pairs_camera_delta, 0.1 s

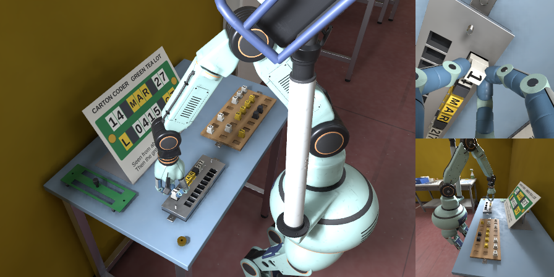R -113 164 1243, 0 70 71, -86 -36 36, 11, tips 0 -25 146, 6 4 145, -6 4 145. Base. Camera 1049, 0 -71 -71

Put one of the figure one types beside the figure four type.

position x=+1 y=+4 z=+4 grip=-11 thumb thumb_x=+0 thumb_y=+10 thumb_z=-4 index index_x=-8 index_y=-7 index_z=-6 middle middle_x=+8 middle_y=-7 middle_z=-6
